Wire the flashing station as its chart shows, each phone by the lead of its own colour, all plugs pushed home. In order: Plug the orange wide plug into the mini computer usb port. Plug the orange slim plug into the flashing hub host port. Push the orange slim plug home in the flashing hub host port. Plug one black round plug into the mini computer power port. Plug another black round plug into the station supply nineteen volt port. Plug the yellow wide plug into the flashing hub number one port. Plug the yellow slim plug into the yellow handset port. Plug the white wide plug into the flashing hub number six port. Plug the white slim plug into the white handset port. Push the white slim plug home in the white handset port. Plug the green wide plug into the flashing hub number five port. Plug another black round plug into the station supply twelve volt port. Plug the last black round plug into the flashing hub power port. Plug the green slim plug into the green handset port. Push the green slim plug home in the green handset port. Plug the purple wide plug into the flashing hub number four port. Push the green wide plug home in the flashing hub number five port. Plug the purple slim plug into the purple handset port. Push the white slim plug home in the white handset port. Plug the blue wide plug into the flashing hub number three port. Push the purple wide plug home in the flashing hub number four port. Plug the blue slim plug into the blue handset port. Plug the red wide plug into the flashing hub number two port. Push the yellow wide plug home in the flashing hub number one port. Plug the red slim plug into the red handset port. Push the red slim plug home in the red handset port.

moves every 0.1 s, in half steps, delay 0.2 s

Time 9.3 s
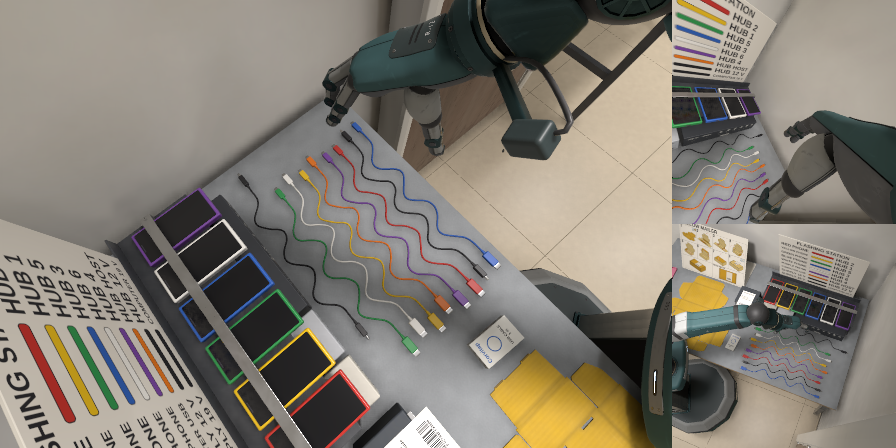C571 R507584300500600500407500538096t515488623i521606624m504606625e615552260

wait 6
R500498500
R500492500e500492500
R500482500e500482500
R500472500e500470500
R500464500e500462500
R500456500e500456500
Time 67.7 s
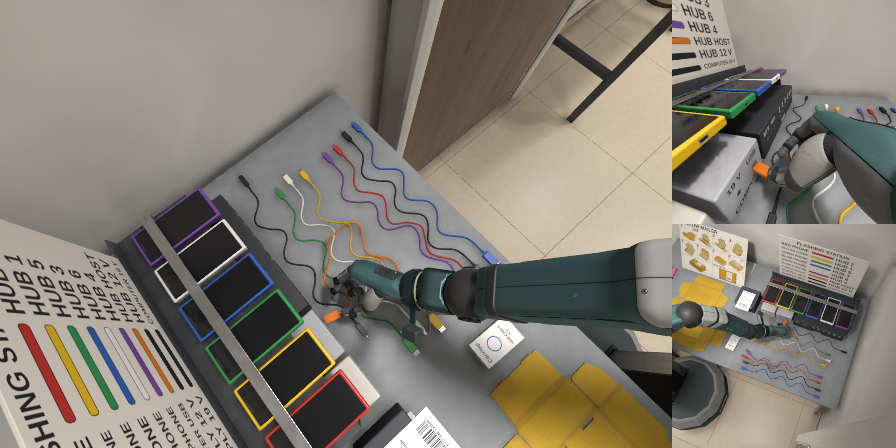C571 R492665262444572459441501581005t516532623i516561624m506543573e587555252

R498506496500498500500i499505501
R493512492m500500502
R492514490
R491512491
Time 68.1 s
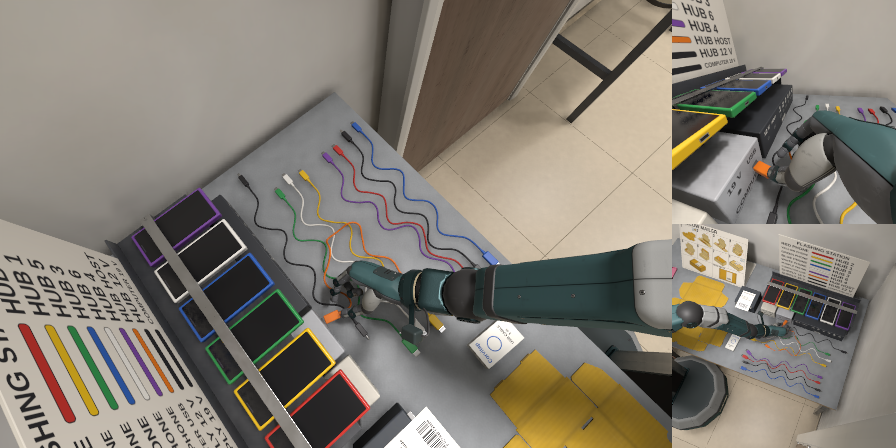C571 R492666261444572459441500581007t516531624i516563625m506543574e587556252

R492514490500498500500
R492514490
R493514492
R493510495
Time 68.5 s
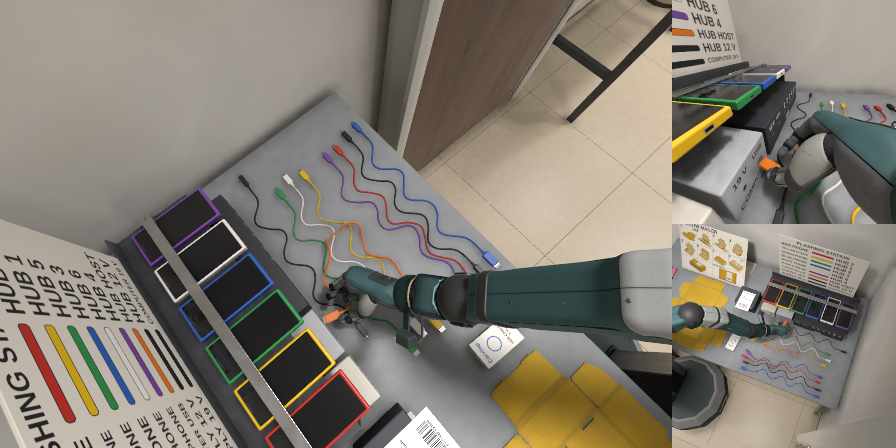C571 R490669259445572458440501580011t516528625i515566626m506543574e586559251

R496510497
R496508497501498502500
hold
R499502498500500500500
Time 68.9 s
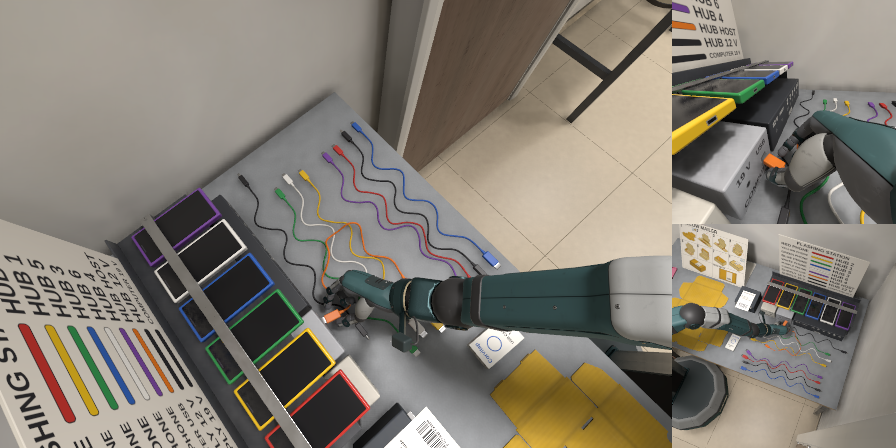C571 R489672258445572458439501580011t516528625i515566626m506543574e586563250

hold
Rt499506500i500495500
R501500502
Rt499506500i500495500
Rt500501500i500494500
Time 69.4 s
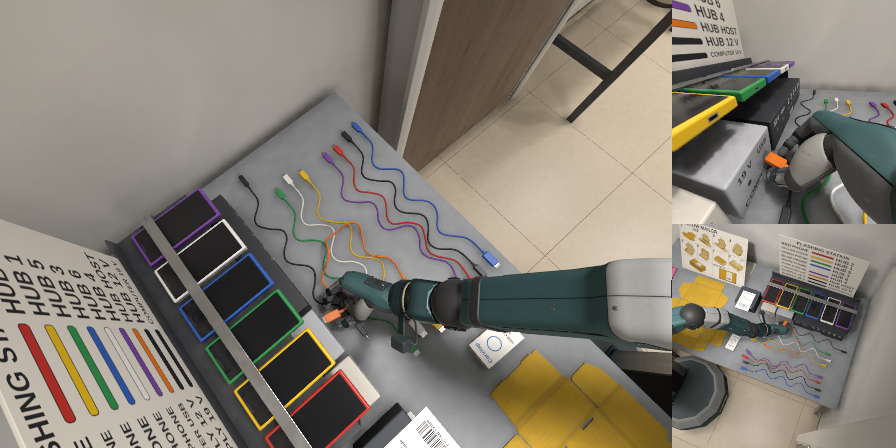C571 R489672258445572458439500579010t515529625i515565626m506543574e586564250

Rt500503499i500498499
Rt502511497i502490497m500500498
Rt502520493i503483493m500500497
Rt503525490i504478490
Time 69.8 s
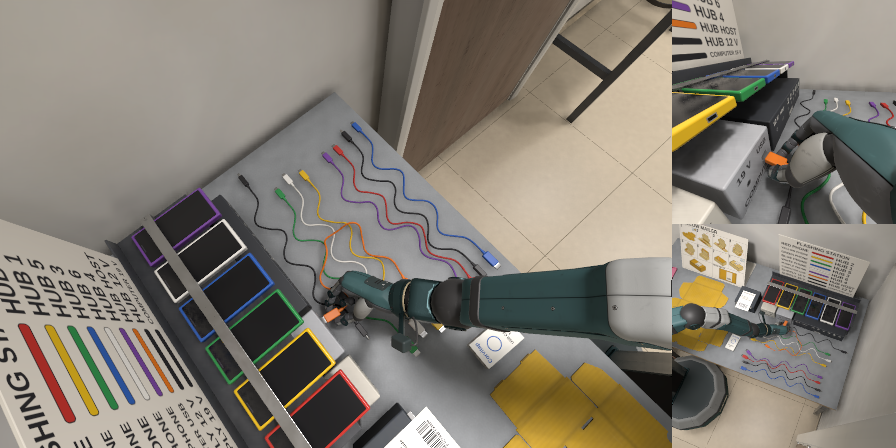C571 R489672258445572458439500579005t515532625i515560626m506543574e586564250

Rm500500497
Rt502523491i504477490m500500497
Rm500500497
Rm500500497
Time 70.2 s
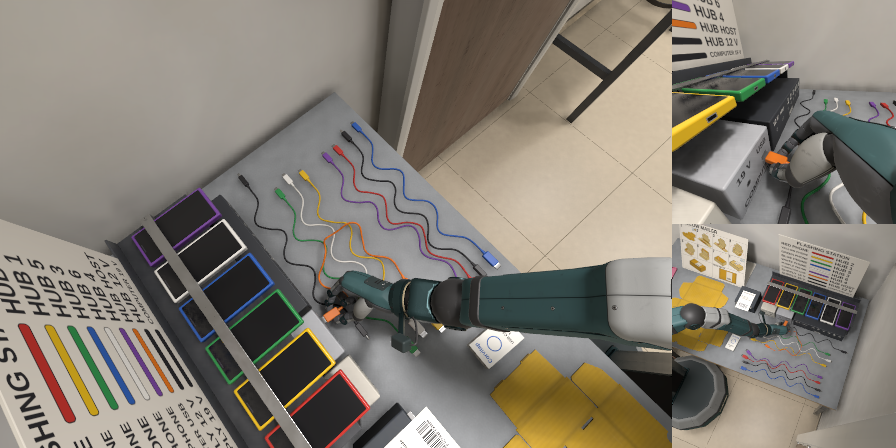C571 R489672258445572458439500579002t515535624i516560625m507543572e586564250

hold
Rm500500497
hold
Rt503522491m500500497
hold
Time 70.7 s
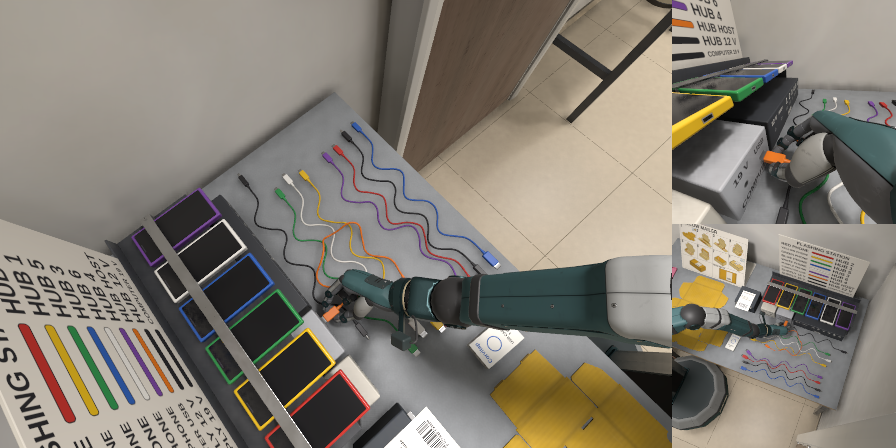C571 R489672259445572458440501580001t516535624i524559626m507544567e586564251

hold
Rt503522491i496476489m500501498
hold
hold
Rt506523491i503478491m500501499
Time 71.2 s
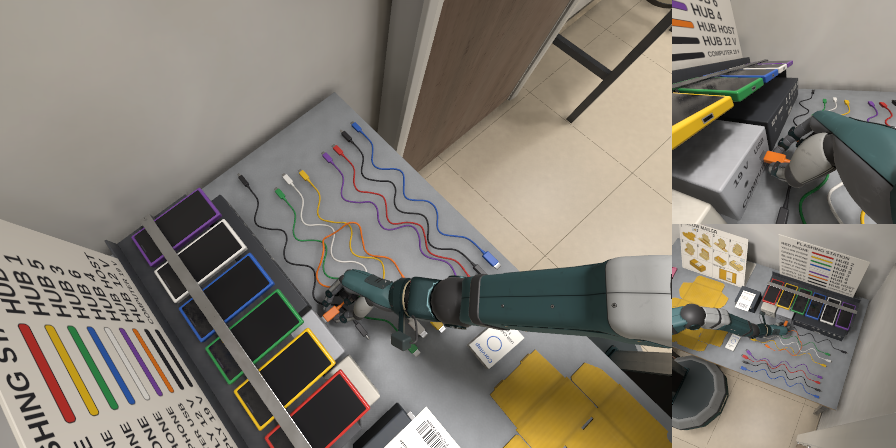C571 R489672258445572458440501580001t517535624i523560626m507544564e586564251

hold
hold
R498500496
R494498494t504522491i501477490
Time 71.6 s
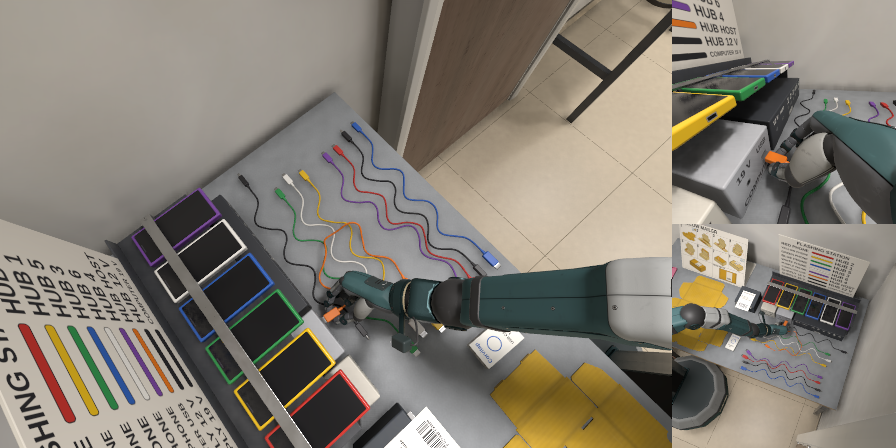C571 R489672258445572458439500579002t517535624i518560625m507545562e586564250

R493498492500498500500
R492498490
R491500491
R491500491
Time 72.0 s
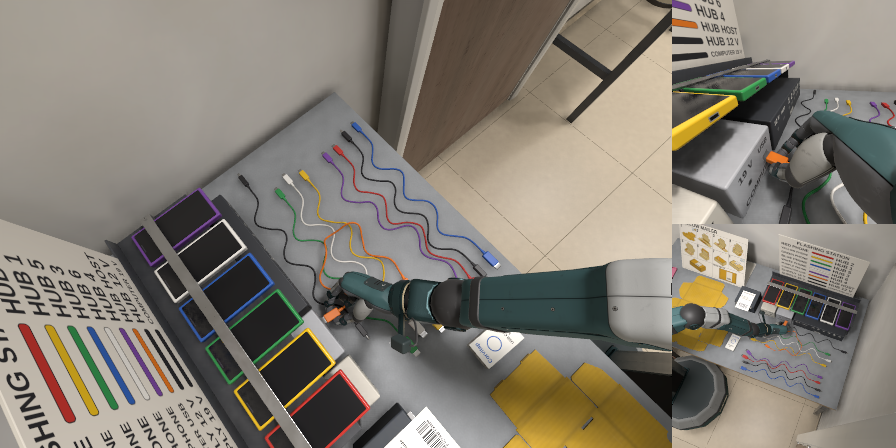C571 R489672257446572457439501579002t516535624i516560625m507545562e586564250

R490498490
R486498487501498502500
R485498485
R488500486500498500500
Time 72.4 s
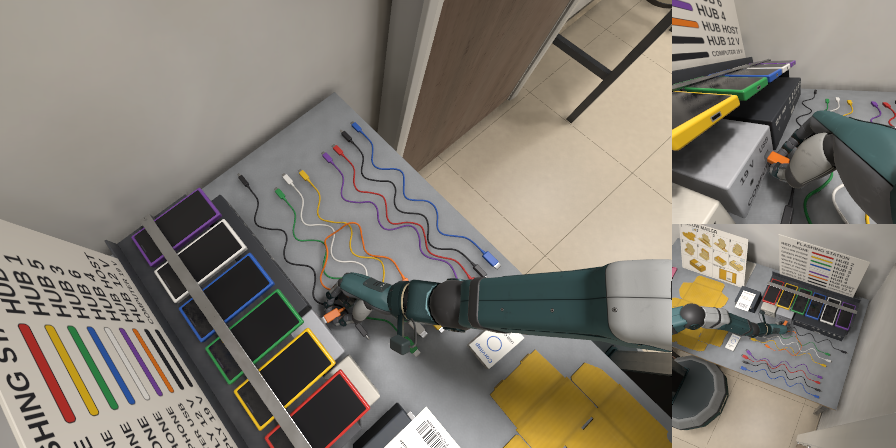C571 R488672257446572457439501579002t515535624i516560625m507545562e586564250

R491498487
R488498486500498500500
hold
hold
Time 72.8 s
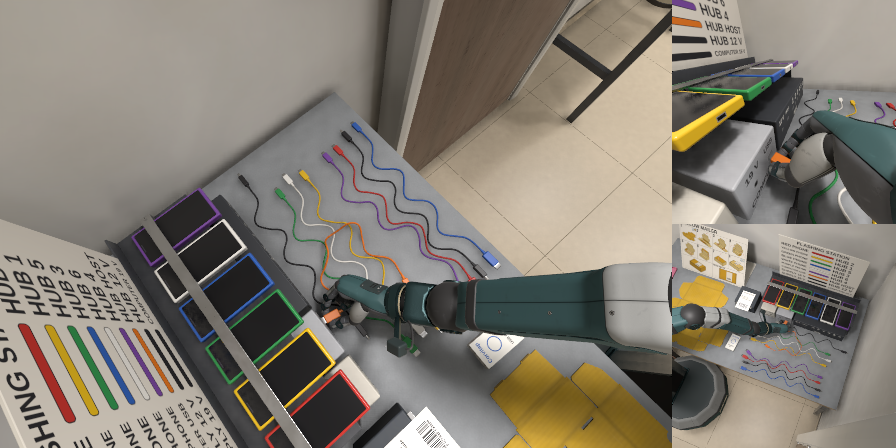C571 R487672256446572457438501579002t517535624i516560625m507545562e586565249

hold
hold
hold
Rt503521492
hold
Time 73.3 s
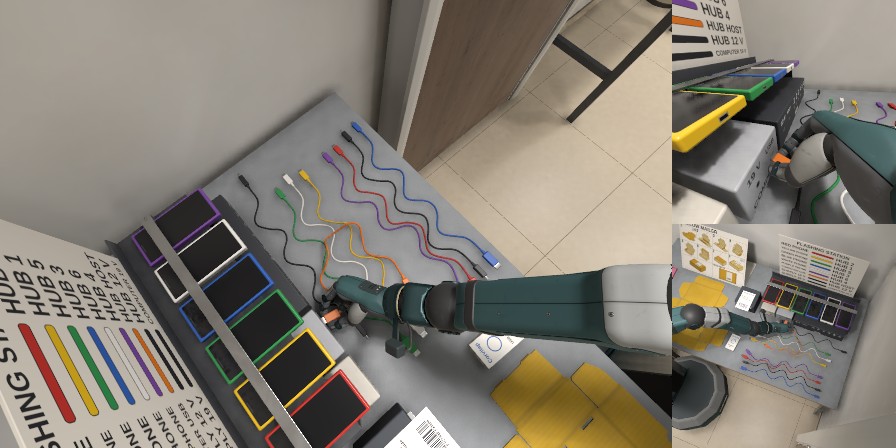C571 R487672256446572457438501578002t517536624i515560625m507545562e586565249

hold
R496498493
R497500495
R498500496
R499500498500500500500
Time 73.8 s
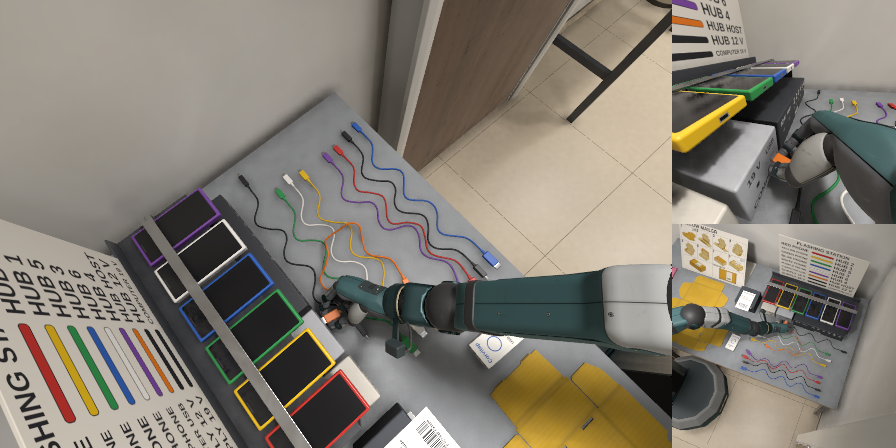C571 R487672256446572457438501578002t517535624i516560625m507545562e586565249

hold
Rt501516494i503482493
R498500496t500506498i501494498
Rt500499500i500501500
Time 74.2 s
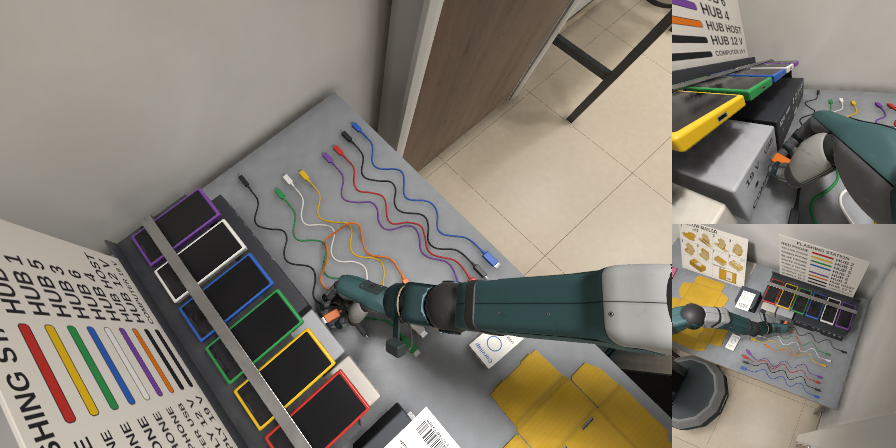C571 R487672256446572457438500578002t517535624i516560625m507545562e586565249

Rt500497500i500503500
Rt500497500i500503500
hold
hold
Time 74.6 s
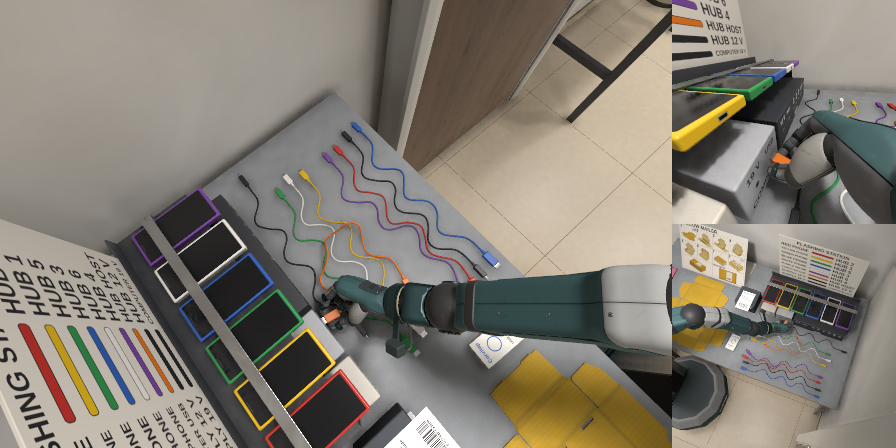C571 R487672256446572457438500578005t517533624i515563625m507545562e586565249

Ri500499500
Ri500499500
Rt500499500m500499504
Rm500499505
Rt499498500m500499504
Ri500501500m500497505
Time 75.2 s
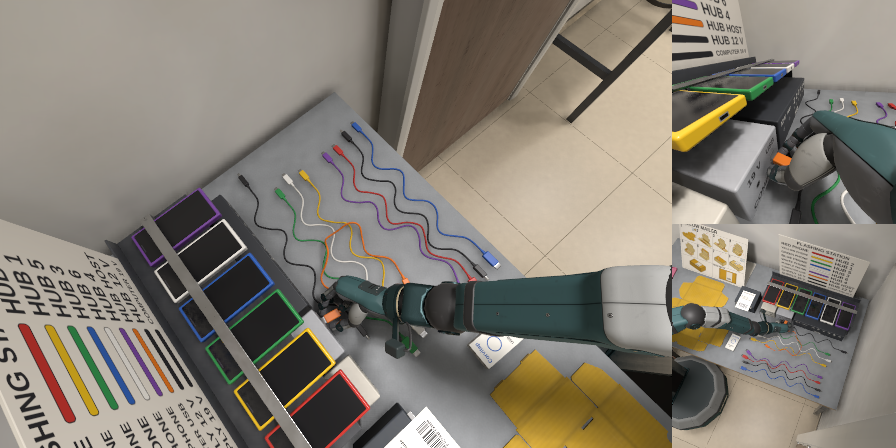C571 R486672256446572457438500578008t517531624i515564625m507545563e586566249

Rt499497500i500502500m500498505
R504500503t499498500
R506498503
R509496504m500500502
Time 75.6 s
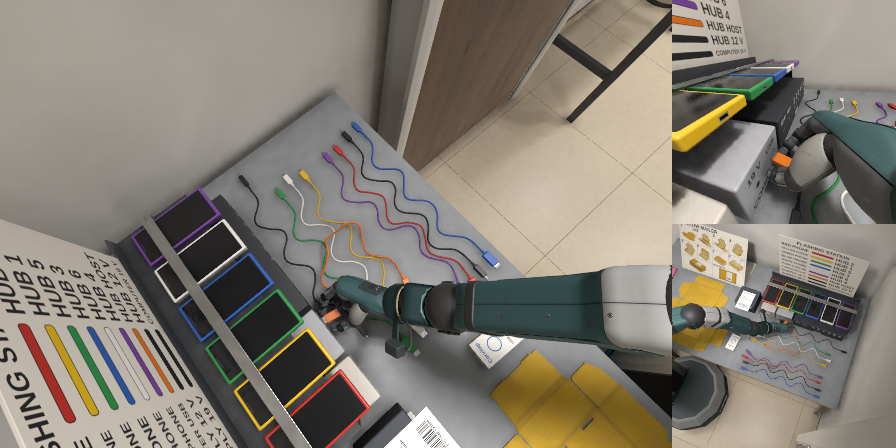C571 R487672256446572457438500578009t516529624i516564625m507542569e586566249

R509494504500502500500m500501502
R510494506
R510494506
R510494506m499501501
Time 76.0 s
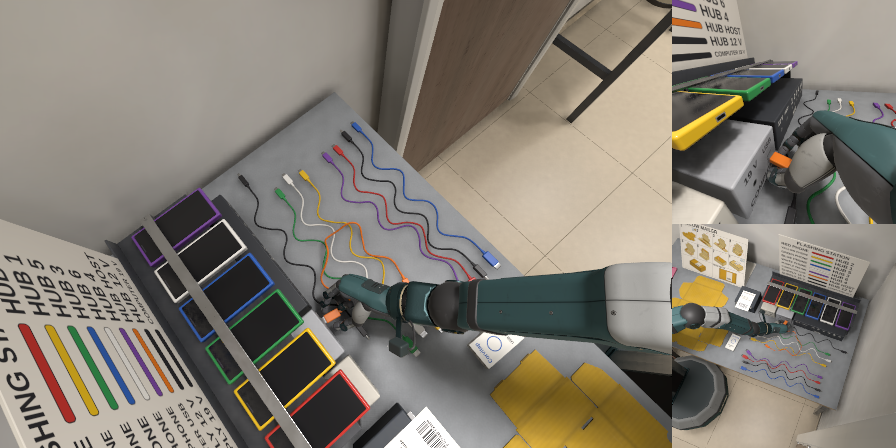C571 R488672256446572457438500579011t516528624i516566625m507542572e586564250

R509494504
R506496503
R503498501
Rm500500501
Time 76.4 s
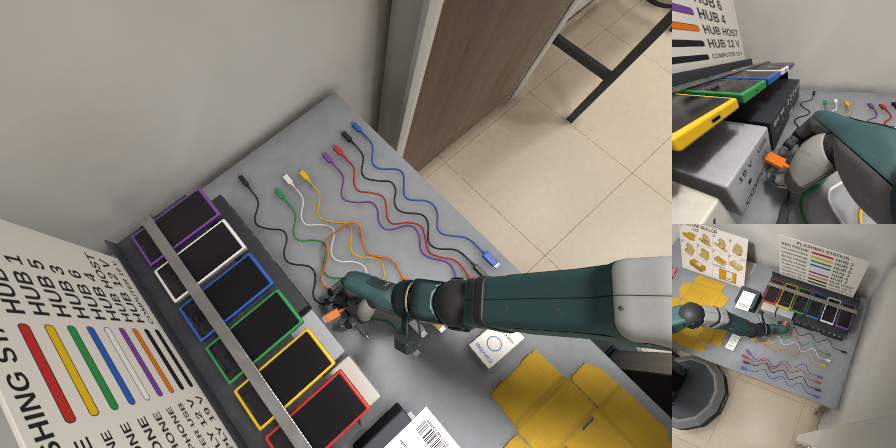C571 R490671257445572458439500579011t516528624i516566625m506543573e586561250

hold
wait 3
R500502500
R498504501t500504500i500495500
R498504501
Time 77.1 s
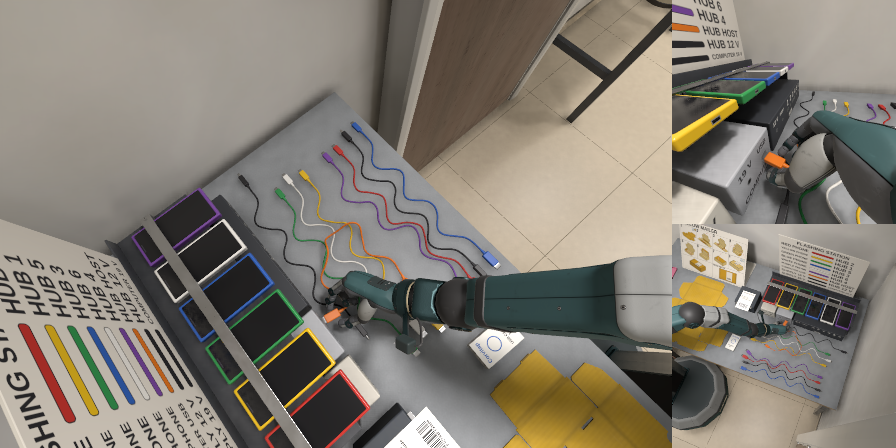C571 R490670257445572458439500579011t516528624i516566625m506543574e586561250

Ri500495500
Rt499503500i500494500
Rt500503501i500499500
Rt499499500i500498499
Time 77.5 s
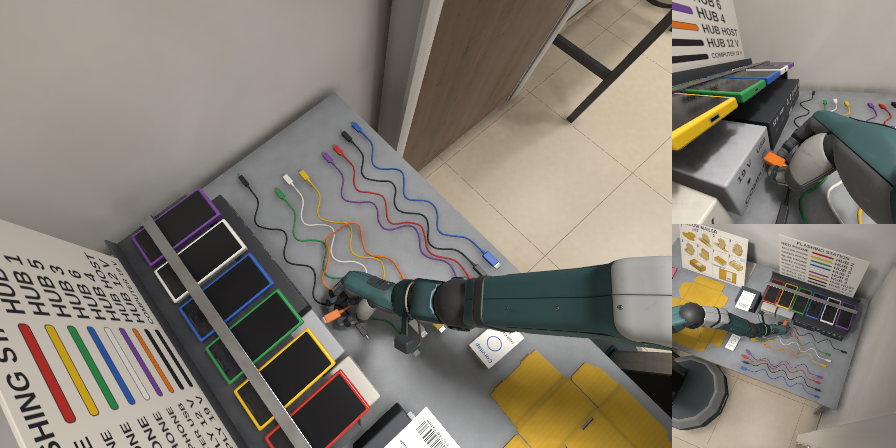C571 R490671258446572458439500579006t516531624i516562626m506543574e586562250

Rt501507498i502490497m500500499
Rt501516494i503481493m500500497
Rt502523491i504477490
Rm500500497
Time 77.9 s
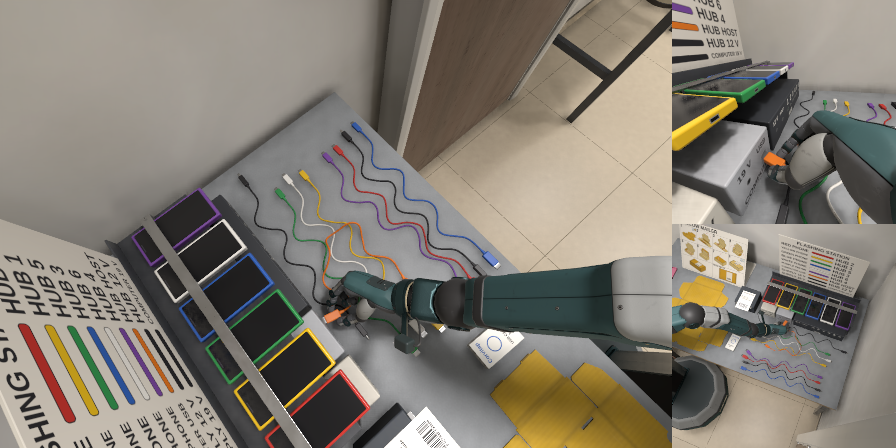C571 R490671258445572458439500579004t516532624i516560626m506543574e586562250

Ri504477491m500500497
Ri503477490m500500497
Rm500500497
Rm500500497
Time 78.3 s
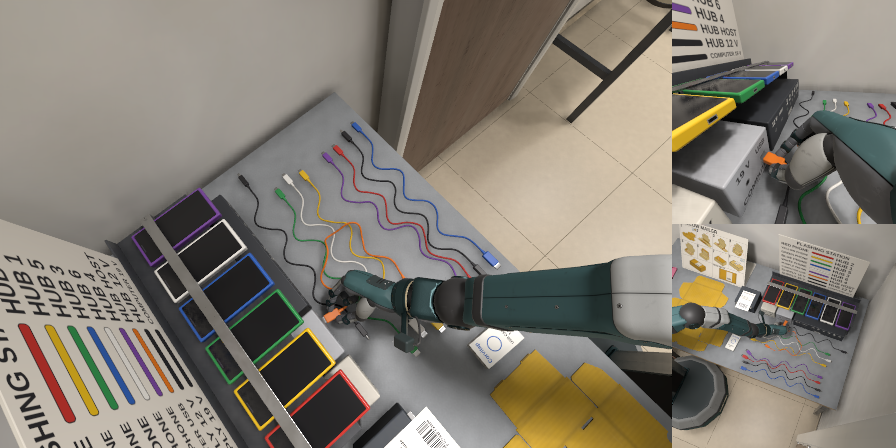C571 R490671258445572458439500579002t516534624i516560626m506544570e586562250

hold
Rm500500497
hold
Rm500500497
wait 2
R498500496m500501498
R495500496
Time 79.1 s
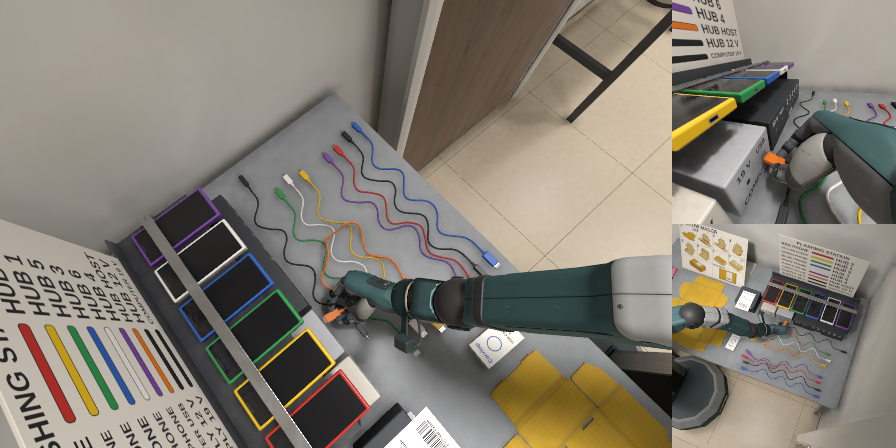C571 R490671258445572458439500579002t516534624i516559625m506544564e586562250

R494498497
R492498498
hold
R494498497
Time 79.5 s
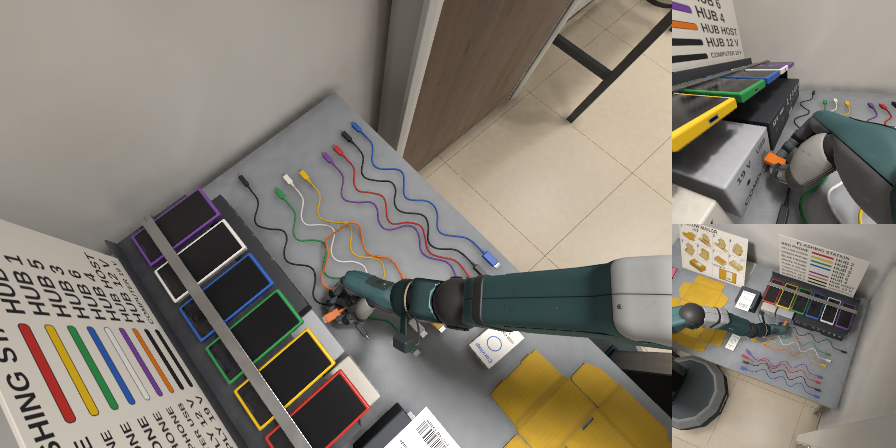C571 R490671258446572458439501579003t515534624i516559625m506545563e586562250

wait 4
Rt504521492
hold
hold
R494496497
R493494499
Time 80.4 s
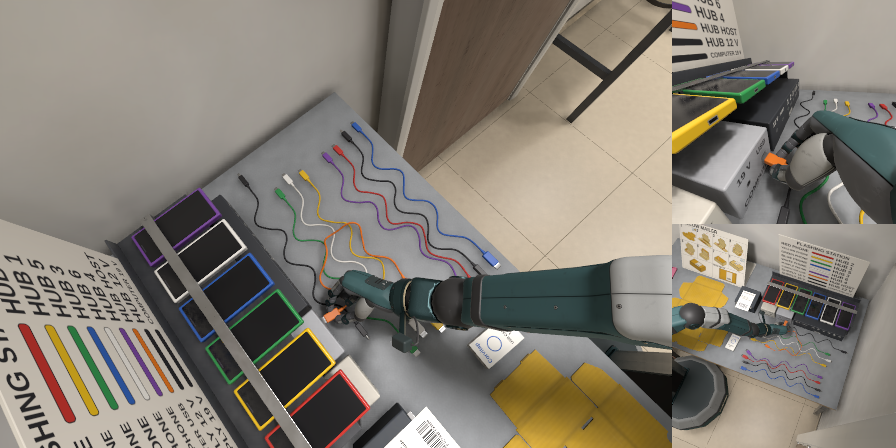C571 R489671258446573458439501579003t514534623i516559625m506545563e586562250

R490494499
R491496496t505521492
R492498493
hold
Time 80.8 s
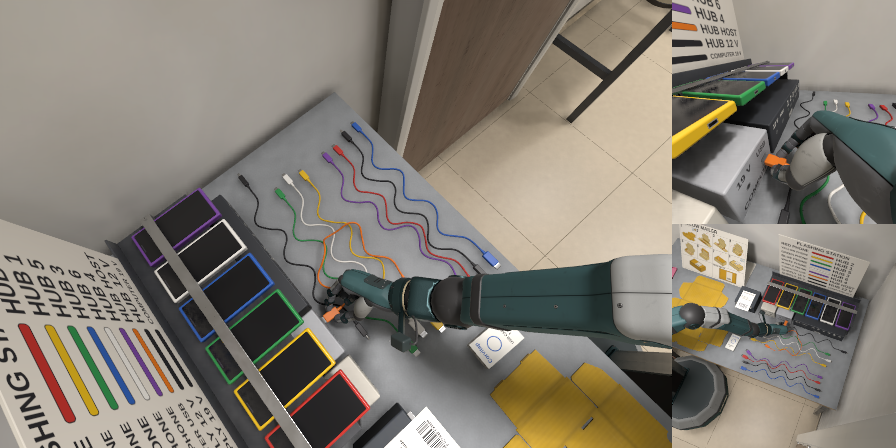C571 R489671258446573458439501579002t513534623i516559625m506545563e586562250

Rt507521492
hold
hold
hold
hold
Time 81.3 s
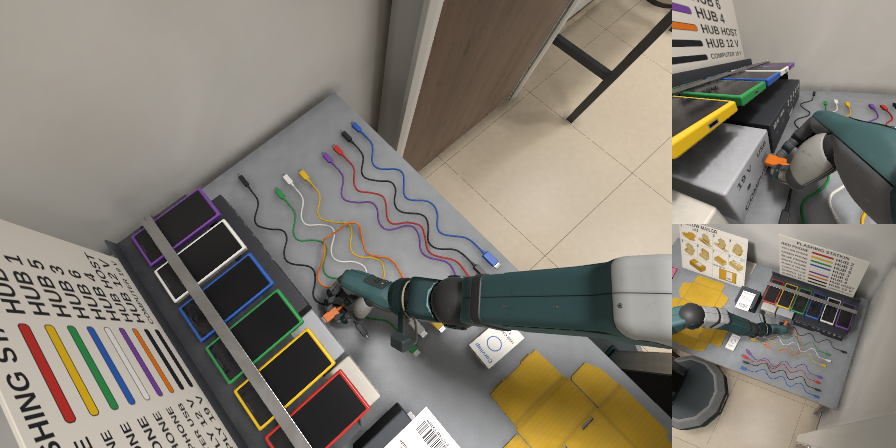C571 R489671258446573458439501579002t513534623i516559625m506545563e586562250

hold
Rt508521492
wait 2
R490500494
R490498494
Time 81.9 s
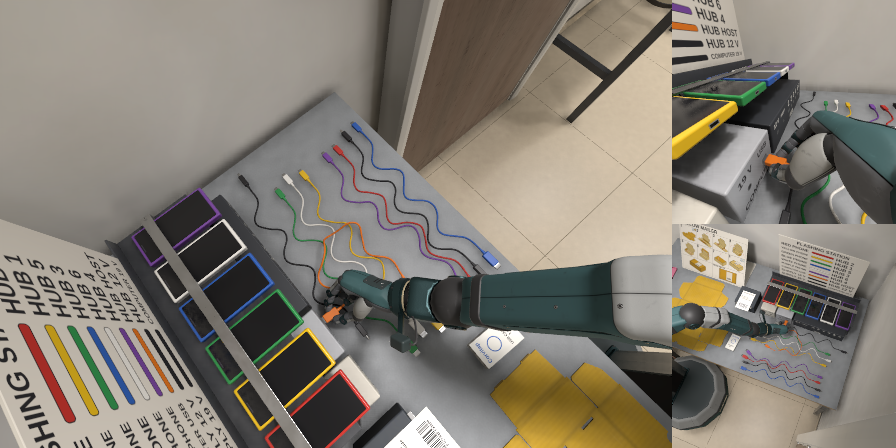C571 R489670258446572458439501579003t516534624i516559625m506545563e586562250

R489498492
hold
R489498492
hold
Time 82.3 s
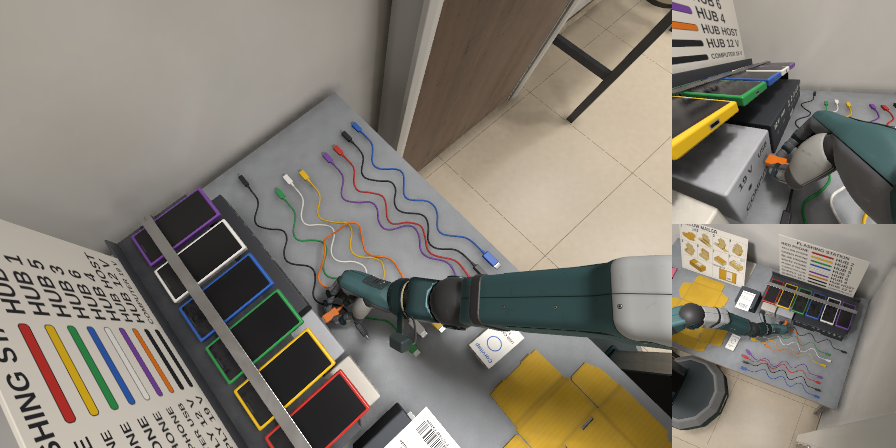C571 R488671258446573457439501579003t516534624i516559625m506545563e586563250

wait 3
R490498494
hold
hold
R489498492
R486498492
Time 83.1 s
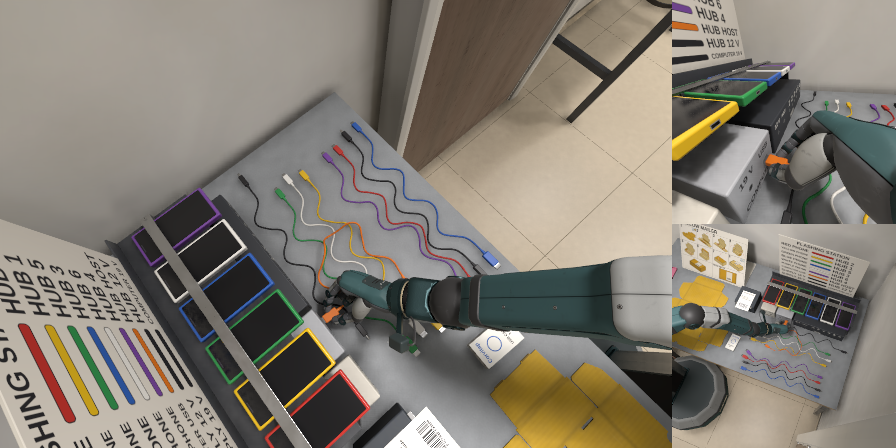C571 R488670258446573457439501579003t516534624i516559625m506545563e586563250

R484500488499498503500
R488502491
R491500491t502521492i504478491
R491498491500498500500
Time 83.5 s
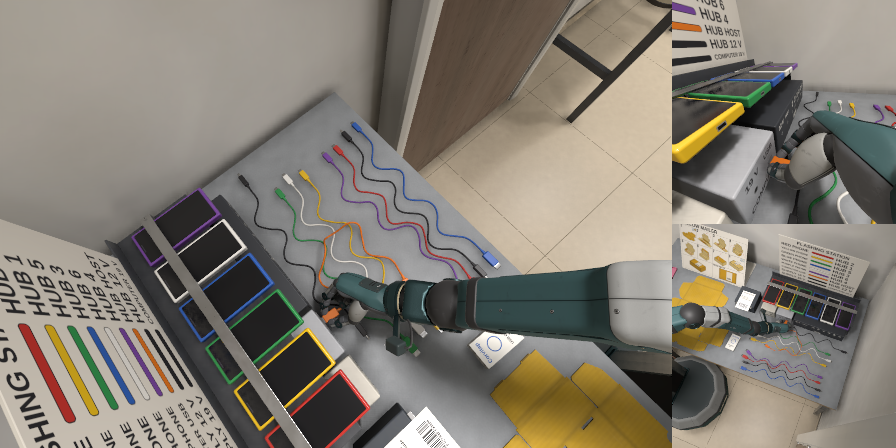C571 R486670256446572457438500579002t518534624i516558625m506545563e586563250

R489500488
R487500489
R490502490
hold
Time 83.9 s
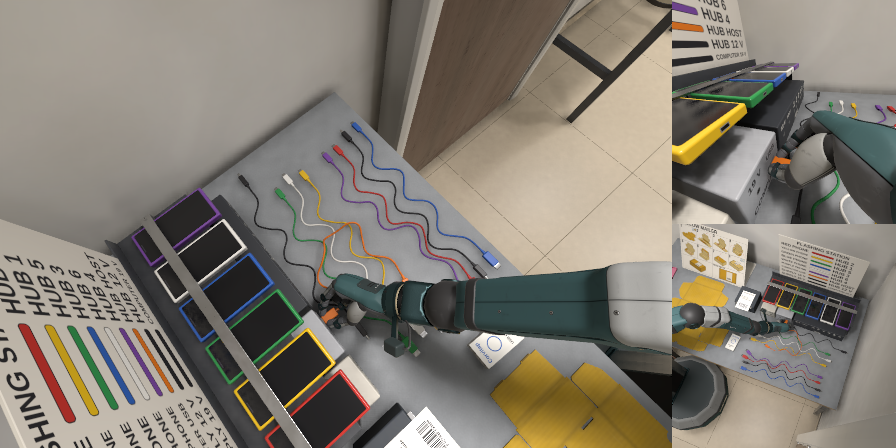C571 R486670256446572457438501578002t516534623i516559625m506545563e586564249

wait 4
R493502492
hold
hold
R495502496
R498502496
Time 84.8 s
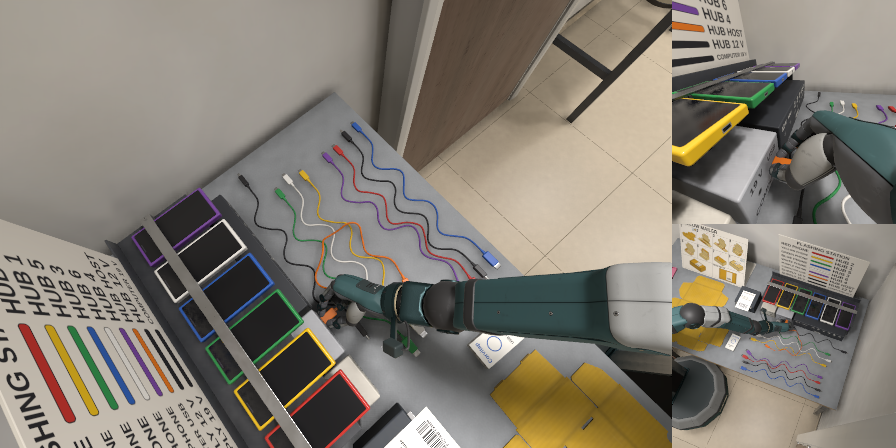C571 R486670256446572457438501578002t515535623i516559626m506545563e586564249

R499500498
R502500499
R502500499
Rt503515495i503482493
Rt500505498i501494498
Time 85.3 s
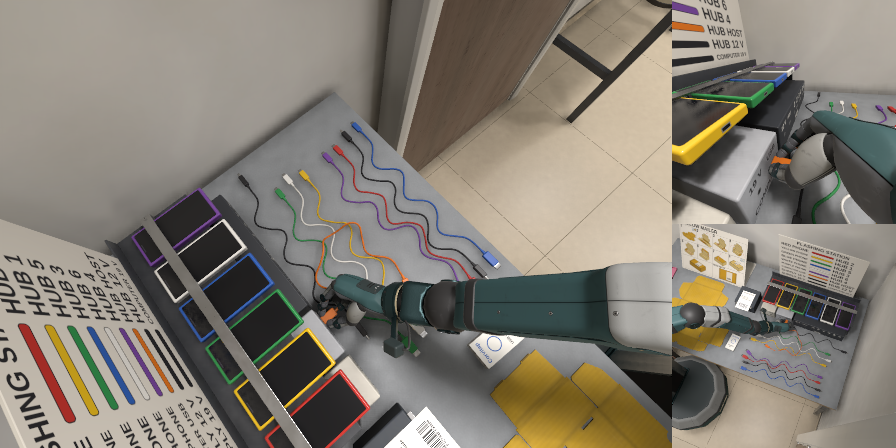C571 R486670256446572457438500578002t516535623i516559626m506545563e586564249

R498500496t499499500i500501500
Rt499497500i500503500
Rt500497500i500503500
hold
Rt501498500
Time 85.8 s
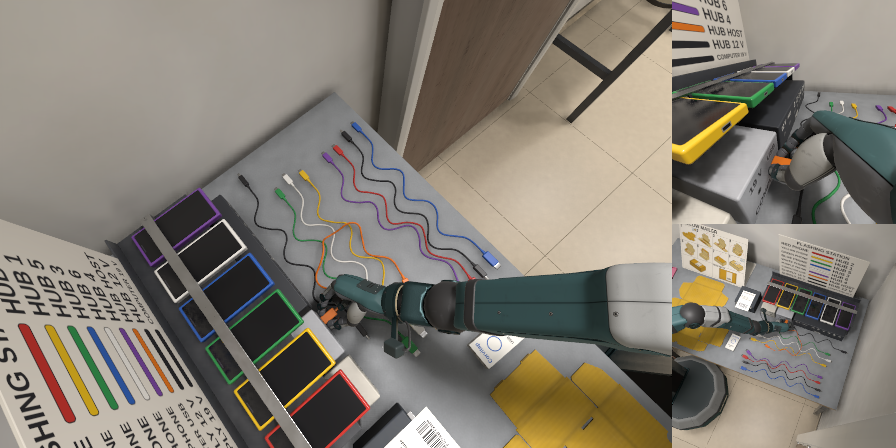C571 R486670256446572457438500578005t516533623i516562626m506545563e586564249

Rt501497501
hold
R500498500
R504488503
R507476505500502500500t502498500
R512466509t501499500
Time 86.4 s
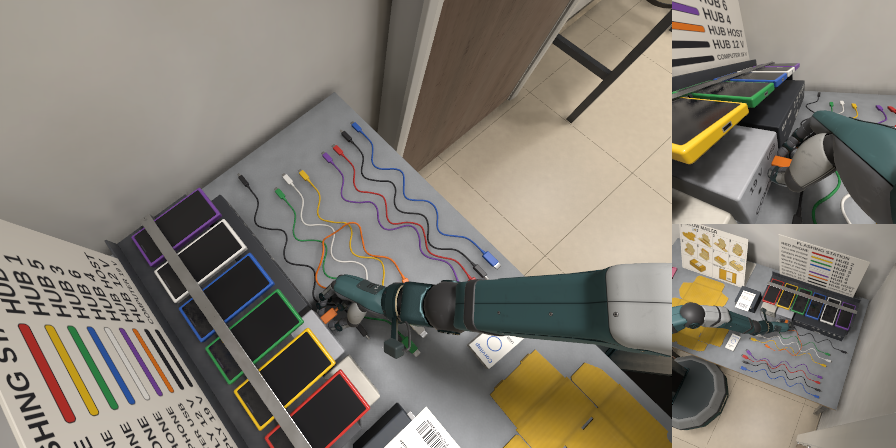C571 R486670256446572457438500578009t515531624i516564626m506545563e586564249

R515458515500502500500t500501500m500499505
R519450517500504500500t499501500m500499504
R520450516m500499508
R514466508
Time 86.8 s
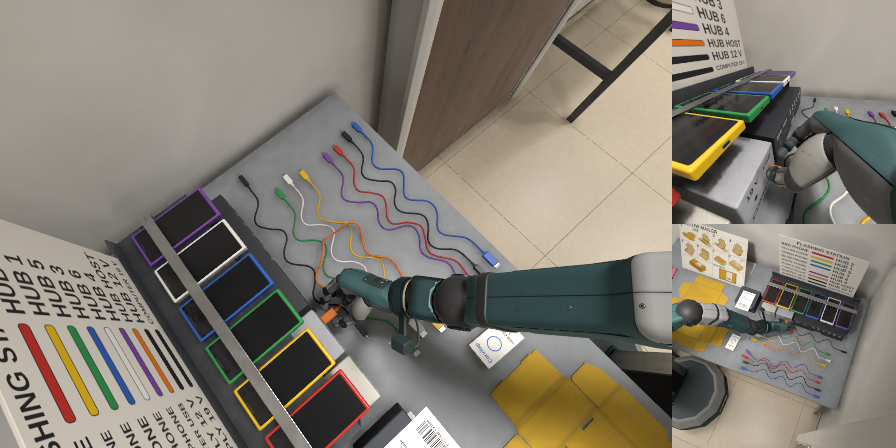C571 R488663258445572458439500579009t517530624i516564626m506544565e586556250

R504486503t499499501m500500504
Rm500500502
Rm500500502
R502500499
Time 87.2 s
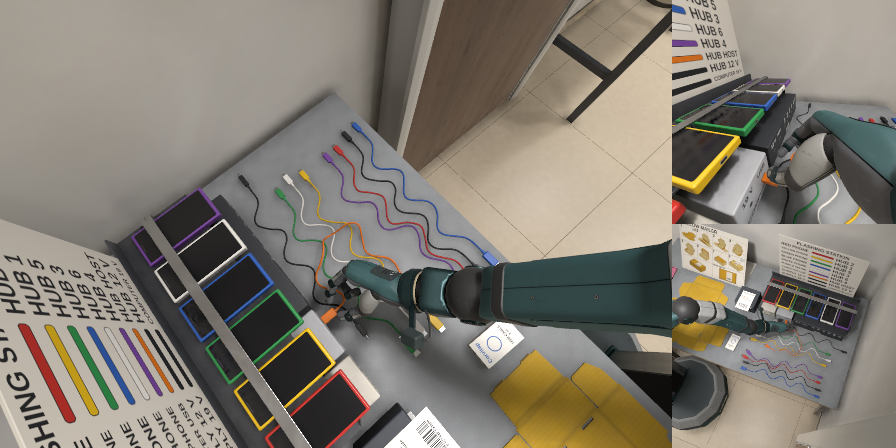C571 R491657260445572458440500580009t516530624i516564626m506543571e587548251

Rt500496501i499506501
Rt499484502i498520502m500500501
Rt500469501i499533500m500500501
Rt500464498i500535497m500500502
